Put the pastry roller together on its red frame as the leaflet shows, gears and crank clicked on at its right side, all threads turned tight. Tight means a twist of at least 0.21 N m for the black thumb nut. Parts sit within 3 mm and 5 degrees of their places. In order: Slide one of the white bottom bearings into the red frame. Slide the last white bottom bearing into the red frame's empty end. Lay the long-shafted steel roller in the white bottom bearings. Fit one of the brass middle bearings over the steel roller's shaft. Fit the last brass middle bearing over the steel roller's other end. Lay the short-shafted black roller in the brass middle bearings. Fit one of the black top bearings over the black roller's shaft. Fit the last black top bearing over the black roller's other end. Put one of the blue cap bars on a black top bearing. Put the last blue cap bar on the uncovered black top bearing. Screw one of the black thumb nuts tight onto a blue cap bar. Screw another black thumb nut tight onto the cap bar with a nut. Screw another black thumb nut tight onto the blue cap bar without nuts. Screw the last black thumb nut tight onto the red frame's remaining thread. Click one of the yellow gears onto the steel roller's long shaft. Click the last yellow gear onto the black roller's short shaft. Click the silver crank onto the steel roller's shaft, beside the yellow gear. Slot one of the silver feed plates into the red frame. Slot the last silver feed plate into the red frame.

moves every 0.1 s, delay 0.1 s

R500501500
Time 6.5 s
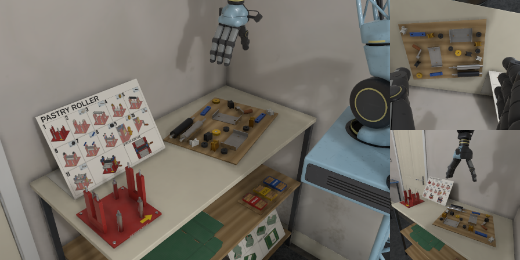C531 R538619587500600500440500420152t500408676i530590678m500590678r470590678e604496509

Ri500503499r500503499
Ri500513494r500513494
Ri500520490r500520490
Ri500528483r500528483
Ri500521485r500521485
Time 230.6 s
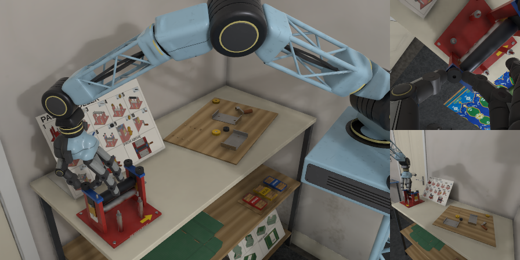C531 R422672461502600503600498495024t500475676i530595676m500521678r470595676e524553443

Rt500496500i500507497m500506500r500507497
R501500500499497500500t500495500i500517491r500518490e501499498
R500499500499490500500i500517490r500520488e502500494
R500498500499481501500t500499500i500516489m500501500r500518488
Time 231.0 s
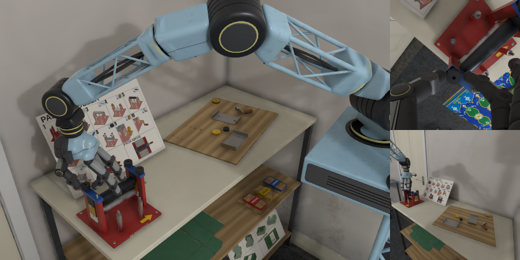C531 R422672461502600503600498497031t500471676i530602673m500526678r470602673e524553443

R500497499498469501500t500501500i500514489r500513490
R500496500497460501500i500511491r500509493
R500497501497455501500i500507494
R500498500498453501500i500504497r500503498
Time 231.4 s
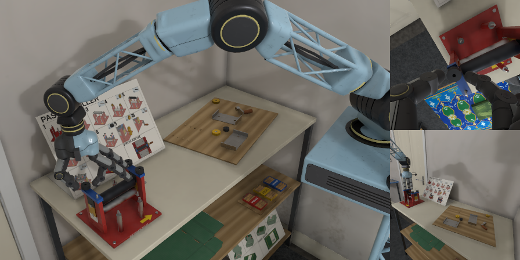C531 R422671461500600501593499537034t500470676i530620660m500527678r470621660e524550446

R500500500500452500500r500501499
R500500500500452500500
R500501500499452500500
R500501501499452500500
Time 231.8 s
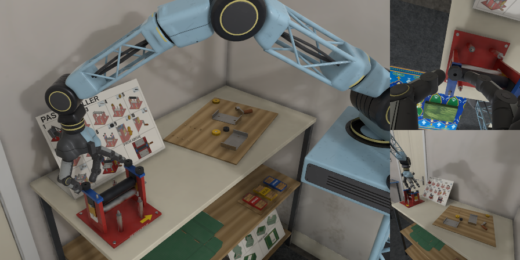C531 R422670461500600500547500588033t500471676i530625657m500527678r470624657e524548454

R500501501500452500500
R500501499500452500500
R500501499499452500500
R501501501499453500500
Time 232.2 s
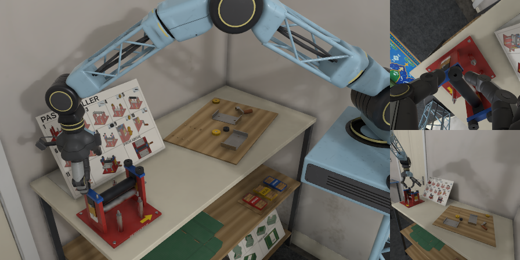C531 R422671461500600500478500598033t500471676i530625657m500527678r470624657e523547462

R501501501499453500500
R501501500500452500500
R500501500500452500500
R500501500499452500500
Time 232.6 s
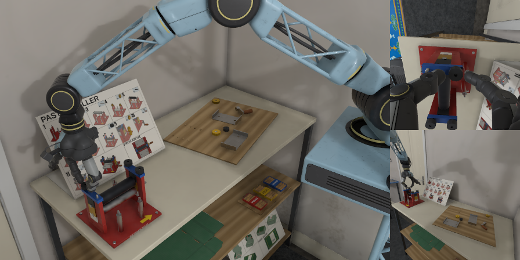C531 R422671461500600500420500561033t500471676i530625657m500527678r470624657e523547470

R500501500499452500500
R500501501500452500500
R500501500500453500500
R500500500499453500500
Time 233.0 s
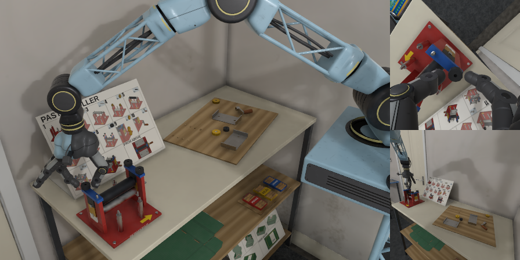C531 R422671461501600500400501494033t500471676i530625657m500527678r470624657e522548477

R500500501499452500500
R501501501500452500500
R501501500500452500500
R500501500500452500500
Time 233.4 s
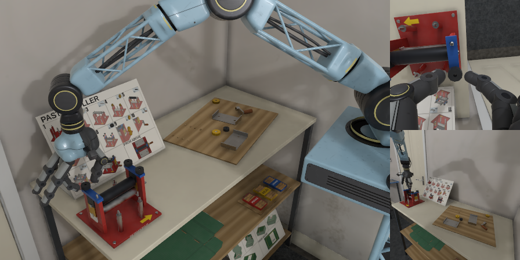C531 R422671461500600500428501431033t500471676i530625657m500527678r470624657e522549484

R500501500500453500500
R500501500500453500500
R500501500500453500500
R500501500500453500500
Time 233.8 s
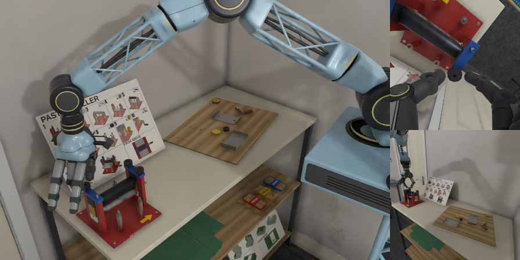C531 R422671461500600501489501401033t500471676i530625657m500527678r470624657e521552491

R500501501500453500500
R500501500500454500500
R500501501500454500500
R501501500500454500500
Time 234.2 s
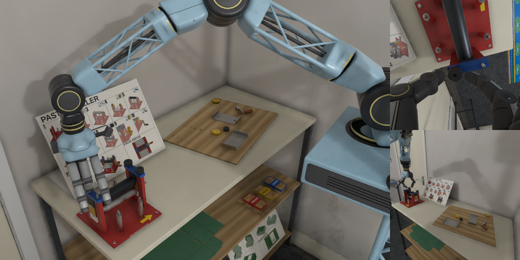C531 R422671461500600501555501416033t500471676i530625657m500527678r470624657e521555497

R500502500500455500500
R500503500500455500500
R500504500500456500500e498514519
R501504500500458500500e497516519
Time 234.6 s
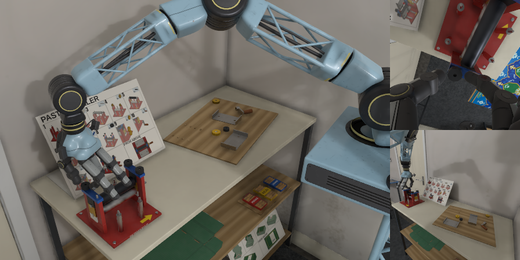C531 R422671461499600501595501468033t500471676i530625657m500527678r470624657e520558503

R500503501500465500500t500502500m500496500
R500503500499475500500t500504500m500494500
R500502499499486500500
R500502500500494500500t500504501m500494500
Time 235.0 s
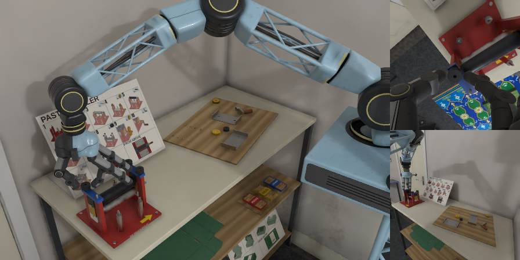C531 R422672461499600500598501519029t500472676i530625657m500524678r470624657e520564509

Rt500504500m500500499
Rt500502499m500495498
Rt500509497i500495504m500483494r500495504
Rt500515494i500493506m500473489r500493506
